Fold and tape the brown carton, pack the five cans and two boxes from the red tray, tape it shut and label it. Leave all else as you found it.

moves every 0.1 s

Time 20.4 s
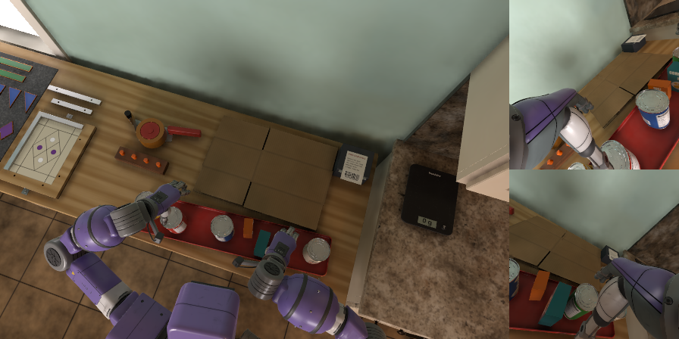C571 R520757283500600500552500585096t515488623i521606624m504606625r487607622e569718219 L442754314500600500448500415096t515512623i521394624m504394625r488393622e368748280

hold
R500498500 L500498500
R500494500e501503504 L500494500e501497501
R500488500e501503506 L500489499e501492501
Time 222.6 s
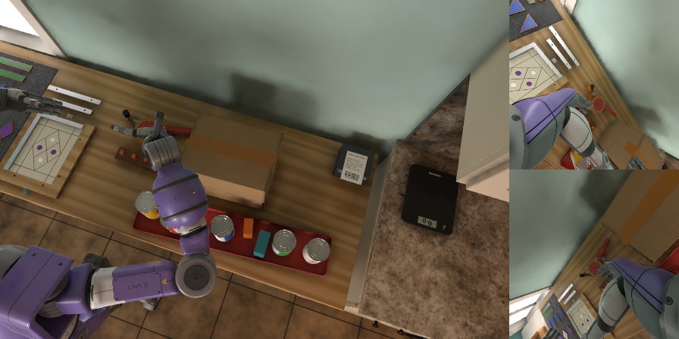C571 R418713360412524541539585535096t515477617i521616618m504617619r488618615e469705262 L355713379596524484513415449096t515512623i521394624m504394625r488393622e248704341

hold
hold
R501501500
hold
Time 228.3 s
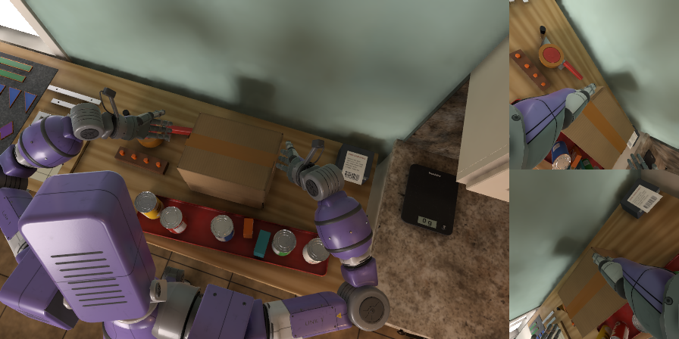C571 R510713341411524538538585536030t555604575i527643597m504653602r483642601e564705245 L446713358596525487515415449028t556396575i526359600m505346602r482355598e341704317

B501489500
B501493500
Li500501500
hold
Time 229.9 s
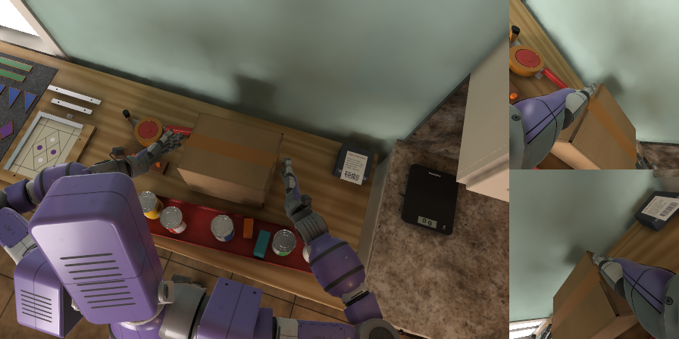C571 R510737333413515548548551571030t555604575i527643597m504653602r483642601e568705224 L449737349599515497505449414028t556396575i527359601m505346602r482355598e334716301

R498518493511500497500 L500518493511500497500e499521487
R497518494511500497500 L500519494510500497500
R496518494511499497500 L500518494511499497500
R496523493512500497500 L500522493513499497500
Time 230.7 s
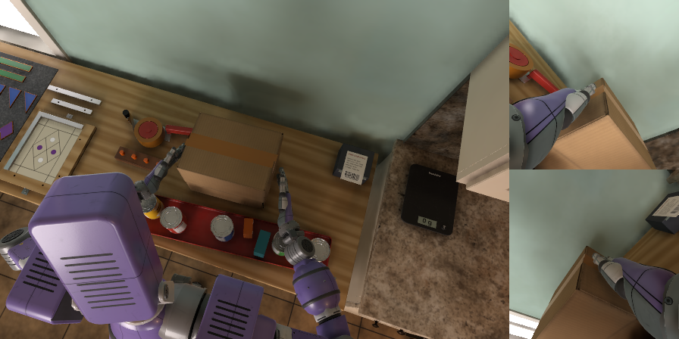C571 R507756327414504551551516584030t555604575i527643597m504653602r483642601e554737212 L450756342600505500501484401028t556396575i527359601m505346602r482355598e340745279

R485516502 L513516495
R487507504 L513507497e513514495
R492502503r499502497 L509502498
Rm500499502r498502497 Li500499498m499500500
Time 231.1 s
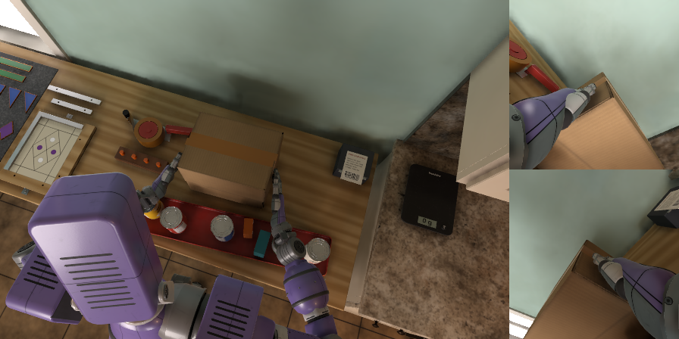C571 R503760328415504552553513584030t555604575i527644597m504655600r484644599e549743212 L454760341600504502503487401030t556396575i527357598m505345601r482355597e345752275

R497494501498499501500i500501499m500499502 L504493499498501500500i499499499
R498483503495499502500i500501499r498501498 L503483501495502501500i499500498m499501501e491485521
R498474505491498504500i500501499m500497503r498501498 L504474504490502502500i499500498e487473535
R499470507486498505500m501497503r499501497 L505470507485502503500i499503502m500502502e486463546
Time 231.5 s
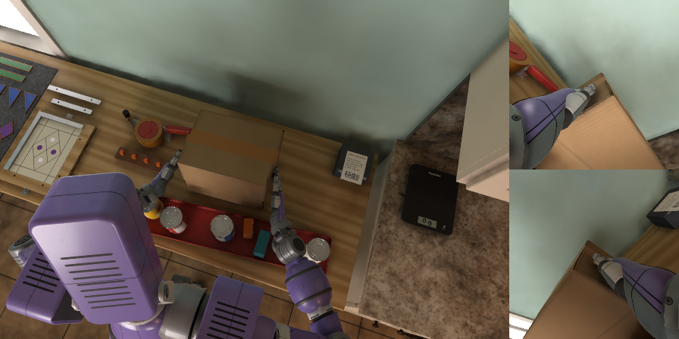C571 R503755329415506553553520582032t555604575i527645595m503655599r482645598e554737214 L455755342600506502503480402031t556396575i526356596m504344599r482354596e343747281

R500470509483498506500m502496504 L505470509482502504500i500503502m500503503e489457549
R501472510481499506500i500499501m502496505r500500498e527446528 L505473509481503505500i500501498m500504504r501502502e494458545
R503474510481499506500m502496505r500500498e517458523 L505476509481503505500m501504504
R503477510481499506500i501499501m503496505r500501497e510472519 L505478510481503505500i500502499m501503504r501501501
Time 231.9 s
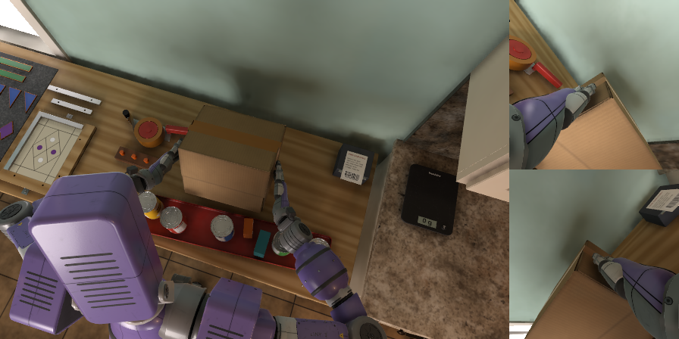C571 R504744334415513551551545573031t555604575i526645595m503655599r482646597e565717225 L456744347599513500505456411030t556396575i526357595m504345600r482354596e340732299

R503480512481499506500m503495506r500501497 L506480512480502505500i501498496r501502502
R502483513481498506500i500498501r500502495 L506483514480502506500i501497497m501504504
R502486514481498506500i500499501m502495506r500503494 L506487515481502506500i501499501m501505505
R502488515481499506500m502494507r499503493 L506488515481502505500i500500502m501505506r500502502
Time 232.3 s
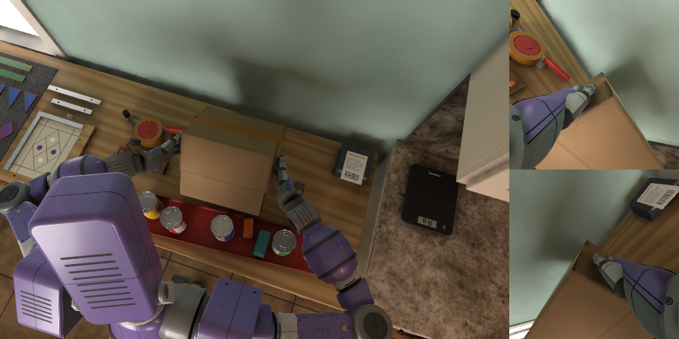C571 R506737339414520547547567558031t555604575i527644596m505655600r482646596e567713233 L458737352598520494509433426031t556396575i527354593m504346600r482355596e344723310

R502492515482499506500i499499501r499504494 L507492515481502504500i500501503r500502503
R503495516482499507500i499499501r500499500 L507495516481502504500i500502503r500503503
R503499518481499507500i499499501r501497505 L508499517481502505500
R503502518481499507500r501496506 L508502518481502505500m501506506
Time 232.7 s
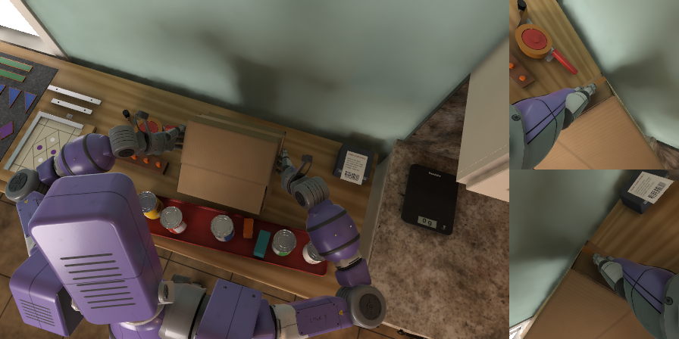C571 R508736345412525541541583537031t555604575i527644596m505655600r482647594e565716246 L460736359596525487514417446030t556396575i527356596m504346601r482355597e352721319

R503505519481499507500m500493508 L508505518480501504500r501503503
R503508518482500507500 L508508517481501504500m501505506r501503504
R503511519482500507500i499499502 L509511517481501504500
R503514519482500507500 L509514518481501504500i499500501m500505506r500503503
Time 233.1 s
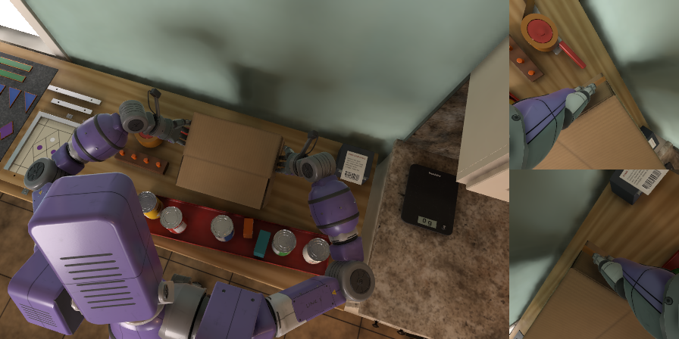C571 R511740353410528534534593513031t555604575i527644596m505655600r482646597e560718260 L462739367594528479521407471030t556396575i527356596m505346601r483356598e364720326

R504516520482499507500m500493508 L509516519481501504500r500502502
R503518520482500508500i500498502r500499500 L509518519481501504500m500505505
R503520518483500507500 L509520517482500504500i500499499r500502503
R502522515485500506500m500493507r500499501 L508522514484500503500i501500500m501505506r500502503
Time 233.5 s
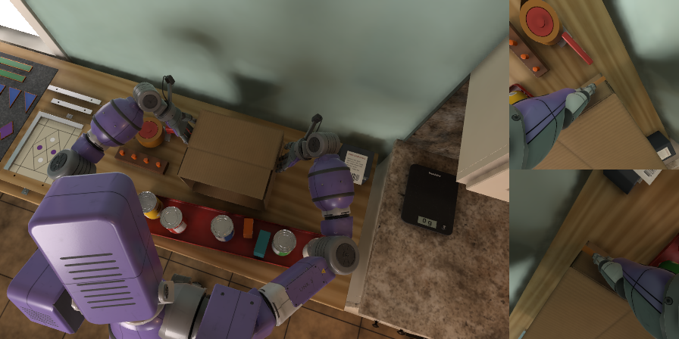C571 R513748360408529527527596488030t555604575i527643597m505655601r483645597e552718275 L465747375591529471529404495030t556396575i527356596m504346601r483355598e378720332

R500519510490500505500i500499501m499493507 L506519509489500501500m501506506r500502502
R498515504m499493507r500500501 L504515503i500501500m500506507r500502502
R497508501m499491509 L502508499m500506506
R497503500 L502504498i500500499m500506507
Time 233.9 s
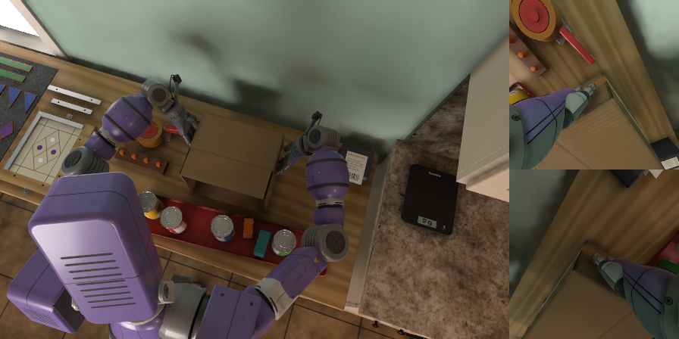C571 R514754363407529524525595479030t555604575i527644597m505654601r482645597e548719281 L466754377590529468532405504030t556396575i527356596m505346602r483355598e385721333

Rm499491509 Li500500501m500506506
R497500501 Li500500501
Rm499491509
R501499500m499491509 L499499500i500499499r500501501
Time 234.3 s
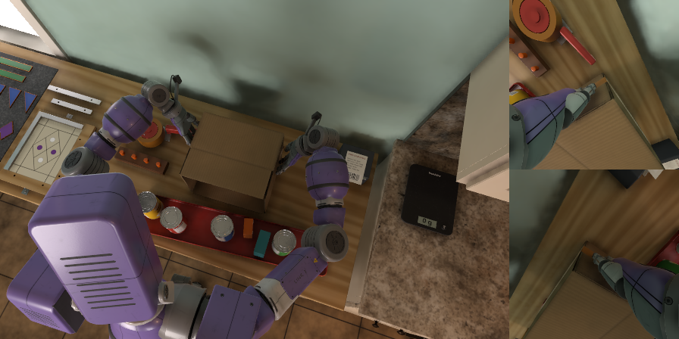C571 R514755363408530524525594479029t555604575i527643597m505653602r482645598e548719281 L466754377590530468532405504029t556396575i527357598m505347602r482356598e385721333

R506499498 L493499502i500501500
R511499496 L488500503i500498497
R514498495i500501499m500494506 L485499504i500500499r500499499
R511499490507501499500m500501500 L486499497507500497500i500500499m499500500
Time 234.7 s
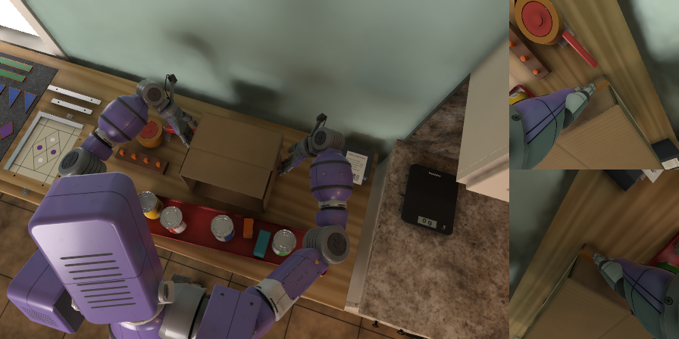C571 R518754361407528524523595479025t555604575i527643598m504645610r482645598e549719280 L462754379591528468530405504027t556396575i527356596m505352607r483357599e383721333

R503500482518501495500m500507494e526507457 L488500487518500494500i500501501m500496496e455508484
R497500475526500493500m500508492e530508442 L489500478526500492500m500495495r500499499
R495499472530500492500e527505437 L488499474529500491500
R495500472530500491500 L489500474529500490500
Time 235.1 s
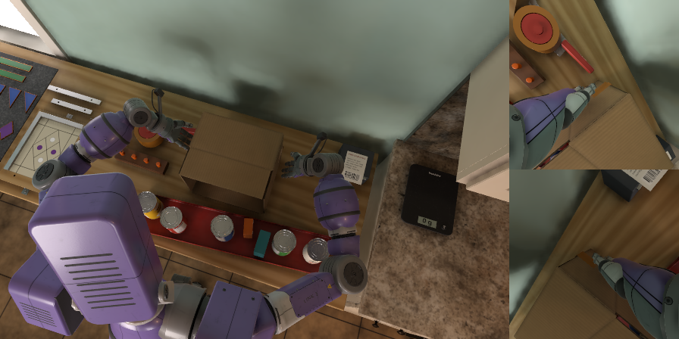C571 R518754353410527534532594511029t555604575i527644597m504652603r483645598e560722258 L457754371593528478521406472029t556396575i527357597m504347603r482355598e362725324

R494502474529500491500 L491502475529500490500
R493506477529500491500 L493506476529500491500
R493512479530500492500 L494512478529500491500
R493516481530500492500 L496516480529500490500
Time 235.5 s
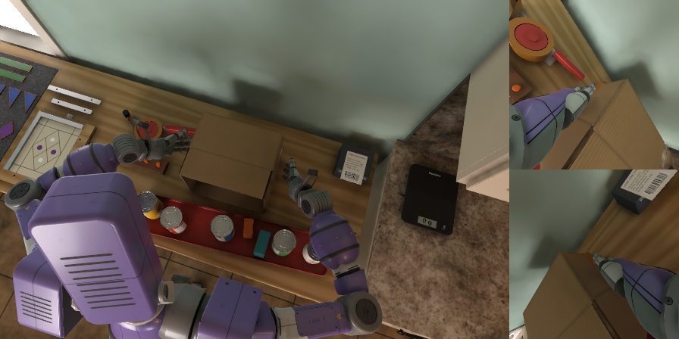C571 R515757343413522545544575548030t555604575i527644597m504653602r483645598e564721237 L454757362597523489510425435029t556396575i527357597m504347602r483355597e347728310

R493519482529500492500 L497519481529500490500
R491521483530500492500 L498520480529501490500
R490520484529499492500 L498520481528501491500
R489517486523500494500 L501518484523500493500
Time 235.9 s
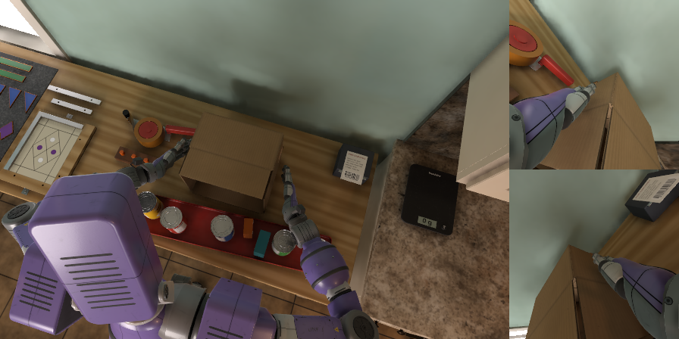C571 R512765336415512551551543575030t555604575i527644597m504653602r483645598e561728225 L453764354599512494500457410029t556396575i527357597m505347602r483355597e343739295

R487510495512501497500 L509511489512499496500
R486503503 L515503494
R486500506 L514500497
R491500504 L509501498
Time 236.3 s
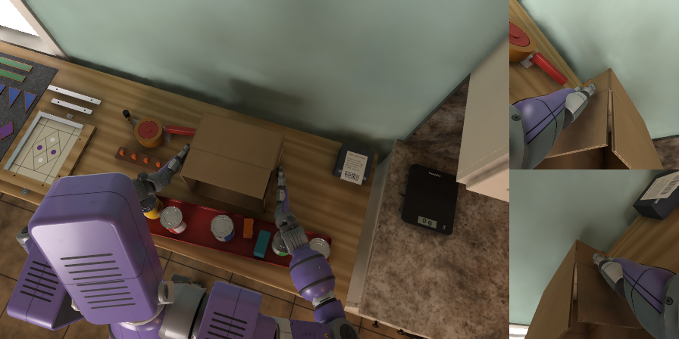C571 R506767336416509553553533578030t555604575i527644597m504654601r483645597e554739221 L457767351599509497500467406030t556396575i527357597m505346601r483355597e347749288

R495500501m500499501 L505500499500500500500
R497496500 L503496499
R497488500 L502487499
R498479501499499501500m501497504e508489502 L502479500499501500500i500501502m499503503r500501501
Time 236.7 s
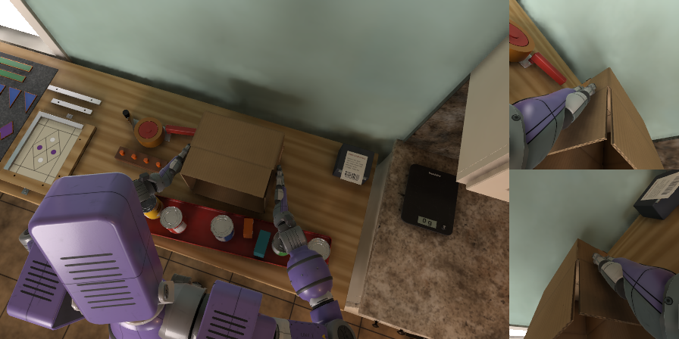C571 R506765336416510554554533578031t555604575i526644596m503655599r482646596e553741221 L458765350599510498501467406031t556396575i527356595m504345600r482355597e348750288

R498474501497499502500m501496504 L502474501496501500500i500502503m500503504
R499471503493499503500m501496505r500498502 L503472502492501501500m500504504
R499468504487499505500i500499501 L503468503487502503500i500501501m500504505e493471531
R499473504487499505500m502495505 L503473502487502504500i500501501e495471530
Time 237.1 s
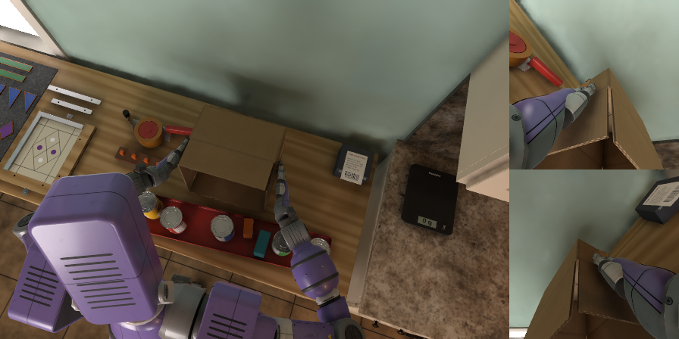C571 R506754337416513553553543573031t555604575i527644596m503655600r482646596e558734223 L458754351599512497502457410031t556396575i526356596m504345600r482355597e346743296

R498484502492498503500m502495505 L502484501492502502500m501504505
Rm502495505r500498502 Li500502503m501505505
Lm501505506
Rm502495506 Li501503503m501505506r501501501
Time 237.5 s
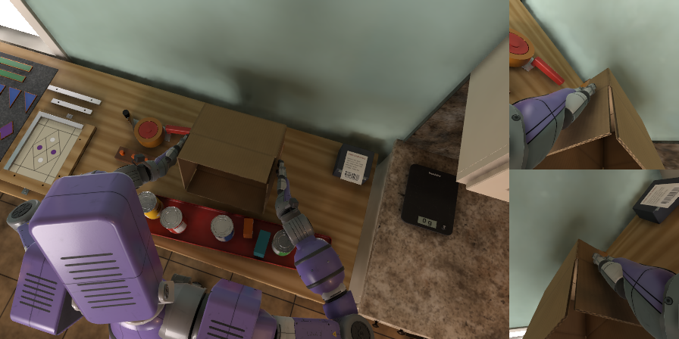C571 R506750337416515552552549570030t555604575i527644597m504654600r482645597e561729225 L458750352599515495503451413031t556396575i526355596m504345600r482355597e345738300

R497499500501499501500r501498502 Li500505505m501505506
R498496501498499502500 L503496500496501500500i500504504
R498490503490499504500m502494507 L504490503489501502500i500502502
R499487506484499506500r500497503 L505487505484502504500m501505505
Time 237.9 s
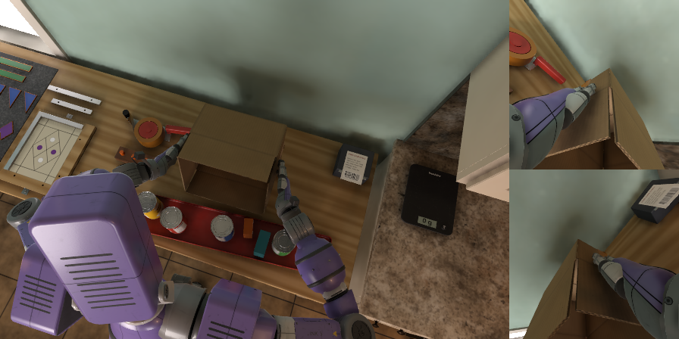C571 R507748338416517552552554566030t555604575i527644597m504654601r483645597e562728227 L459748353599516495505446416030t556396575i527357597m504346602r483356598e345737302

R500492508482499507500 L505492507481503505500
R500496508482499507500m502494507 L505497508481502505500r499499500
R500496509482499508500 L506496508481502505500
R500494509482499508500 L507494508481502505500
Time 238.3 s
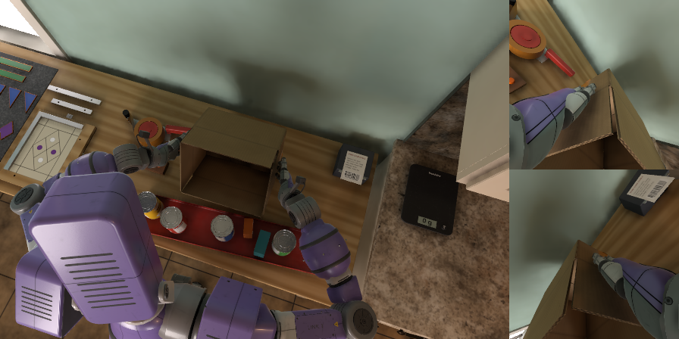C571 R508746341415522548547572551030t555604575i527643597m504654602r483644597e562727236 L460747356597522490509428431030t556396575i527357597m504346602r482355597e350732311

R500492510482499507500m502495505 L507492509481502504500r500500499
R501491511482499507500m501494506r500498503 L507492510481502504500i500502502r500499498
R501494512482499508500m501495505 L507494510481502505500m500506506r501500500
R501497512482499508500m501494506 L507497510481502505500r500500501
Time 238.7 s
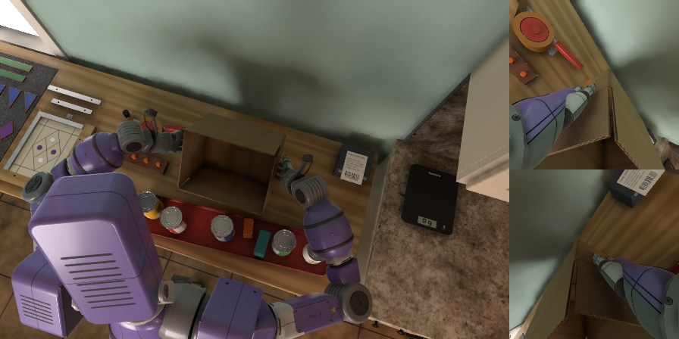C571 R509744345413527541540588527030t555604575i527643597m505654602r483645598e561727248 L461744360595527482516412455030t556396575i527357597m505346601r482354596e358729319

R501499511482499508500 L507498510481502504500
R501501512482499508500r499498503 L507501510481502504500m500506507
R501505513482499508500 L508504511481501504500r500499498
R501508513482500508500r499498502 L508508511481501504500
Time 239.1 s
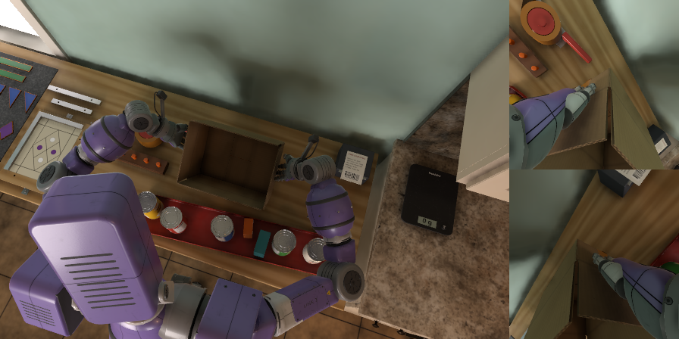C571 R511745349410529533532595503030t555604575i527643597m505654601r482645598e557727260 L463745365592529474524405479030t556396575i527357597m505346601r482355598e368727326

R502510512482500508500m501494507r500495506 L508510511480501504500
R502512512482500508500r500495505 L508512511480501504500r500499499
R501516512482501508500r500497503 L508515511481501505500i499502502
R501518513482501508500r500496504 L508518511481500505500
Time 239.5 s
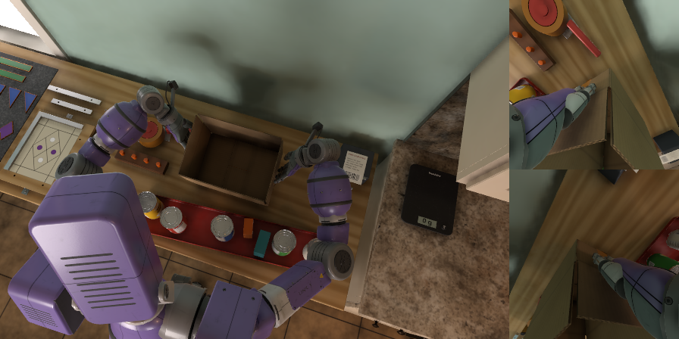C571 R513751354408529526523594477030t555604575i527643597m505653602r483644599e551726273 L465751370589529466532406505030t556396575i527357597m505346602r482355598e381725331

R501520512484501508500r499499501 L508519510483500504500r500498497
R500518509488501506500r499499501 L507518507486500502500i499502503
R498515505494501504500m500494506r499499500 L505514502m499507507
R501509501m500494506 L500509500
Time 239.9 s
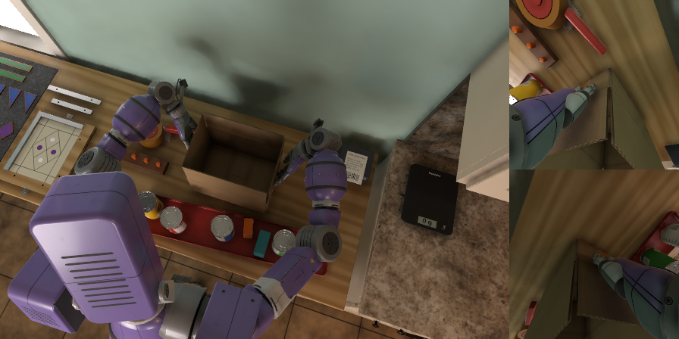C571 R514759357406528521518590460030t555604575i527643597m505654601r482645597e544725282 L466758373588527460538410521030t556396575i526357597m504346602r483355598e393723334

R508503497 L492504502r500498498
R514501495r500498502 L486502505i500501501
R519500494r500501500 L482500506i501499498r500498497
R517499495m500503498r501502499 L484499505i501498498m500496496r500500499
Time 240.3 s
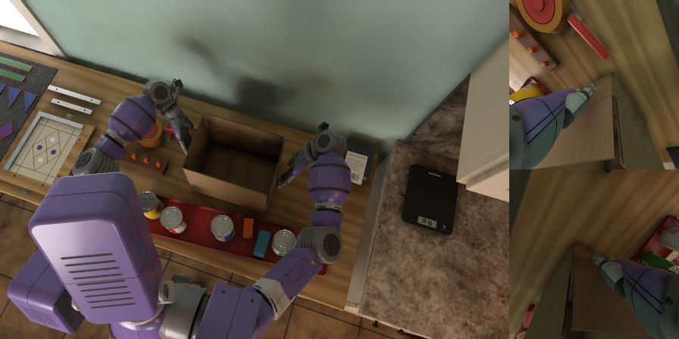C571 R519760355406526522516590460027t555604575i527643597m505648608r482643599e546725281 L461760374588526460537410522025t556396575i526359599m504353608r482353596e391723333

R509499497m500505495 L490499503i501498498m500494494r500501501
Li500499499r500502502
Rm500503497
Rm500503496
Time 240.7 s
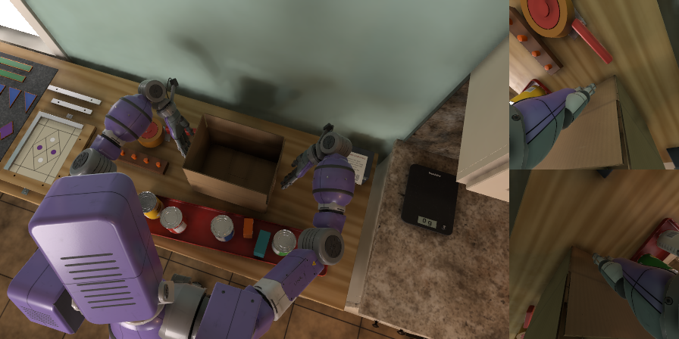C571 R521760354406526522516590460028t555604575i527643597m505651606r483645598e546724280 L459759375588526460536409522029t556396575i527357597m504347603r483355597e390723333

hold
Rm500503497
R499499500
hold
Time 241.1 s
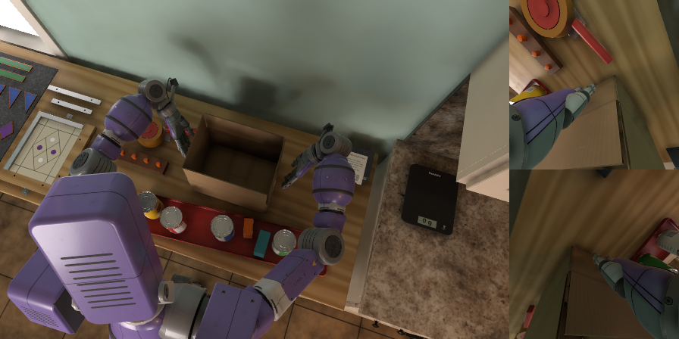C571 R521759354406526522516590460030t555604575i527643597m505654602r483645598e546724280 L459759375588526461536409522029t556396575i527357597m504347602r483356598e390723333

Rm500501498
Rm499500500
Rm500499501
R500499500m500499501
R500492501501500500500e497494501 L501492501e504494498
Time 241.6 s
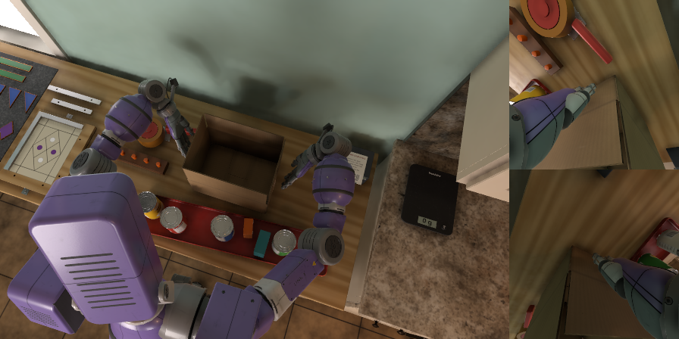C571 R521759354406526522516590460030t555604575i527643597m505653602r483645598e546724280 L459759375588526461536409522029t556396575i527357597m504347602r483356598e390723333

R501480501e490487502 L501480501501500500500e511486494
R501470501502500499500e483479504 L500470501502500500500e517478491
R499471500e479475505 L499471500501500500500e521473489
R499475500e477471506 L500475500e525468488
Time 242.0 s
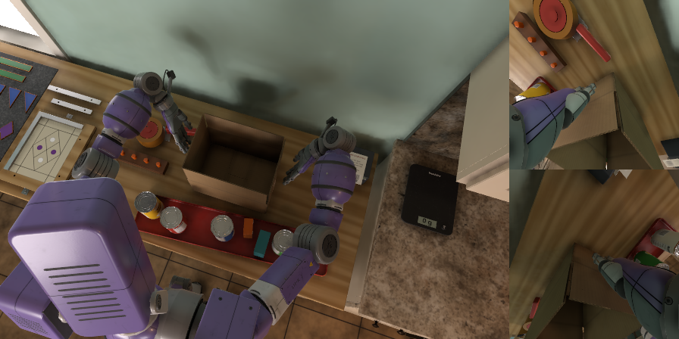C571 R522748355406526523516591462030t555604575i527643597m505653602r483645598e541717281 L459748376588526461536409520029t556396575i527357597m504347602r483356598e396715330

R499485499e474468509 L500485500e531460489
R499496499498500501500e470462513 L500495498499500501500e540447489
R499507498e478476511 L500504496498500501500e529464493
R499508499498500500500e490493506 Le512489498
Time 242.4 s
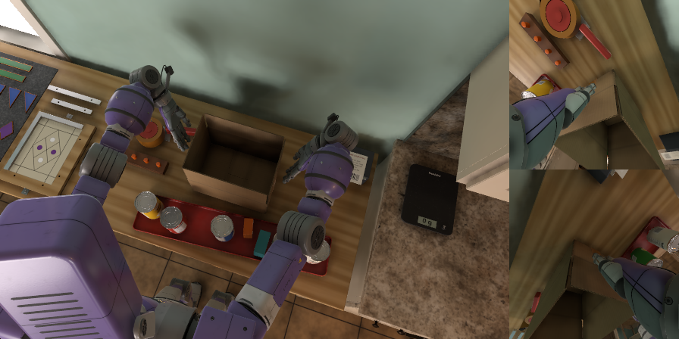C571 R521744354406525522515591461030t555604575i527643597m505653602r483645598e530703285 L459743375588525461535409521029t556396575i527357597m504347602r483356598e409697326

hold
hold
hold
R499488497505497498500 L497497500505503498500
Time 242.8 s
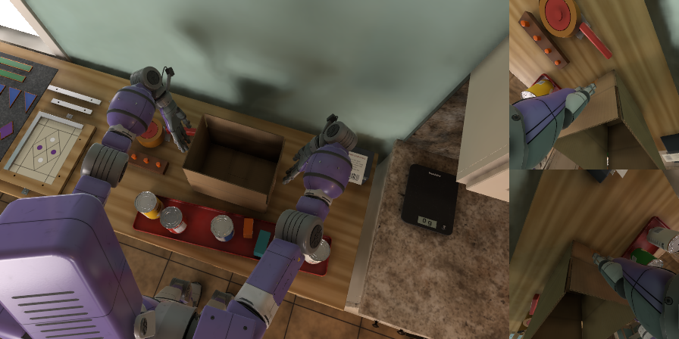C571 R521746354406526522516590460030t555604575i527643597m505653602r483645598e530704286 L459745375588526461536409522029t556396575i527357597m504347602r483356598e409698326

R498477494510494497500 L493494499510507496500e475534494
R498472491512493497500e520515478 L489493497512508494500e471531494
R497470490514491496500e522505478 L489491495513510493500
R496466487518488494500e525499476 L486488494518514492500
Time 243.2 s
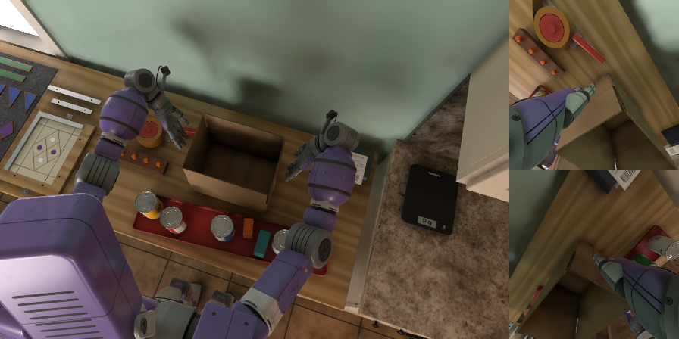C571 R520735351405528517524594477030t555604575i527643597m505653602r483645598e537710278 L455742374585526455531405503029t556396575i527357597m504347602r483356598e399710324

R494464485522484492500e528494473 L483487493523517491500
R493467485523482491500e528488473 L481484493525518491500e464513492
R492475485522482490500e522490477 L480484492524519492500e466507493
R492482486522482489500e516496479 L480483492525520493500e470505493
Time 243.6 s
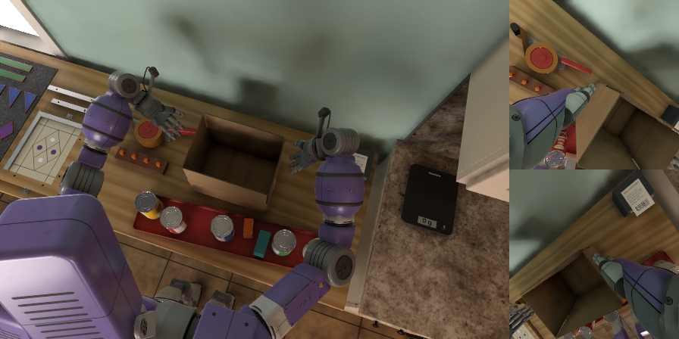C571 R517722344407537504538591515030t555604575i527643597m505653602r483645598e548706267 L447737370575535444515408464029t556396575i527357597m504347602r483356598e385716321

R491489487521482488500e512501482 L481484492525520494500e474505493
R492495488521481487500 L481484493525521496500
R491499489520481486500 L480484492525521497500
R490503489518481486500 L480483492525520498500
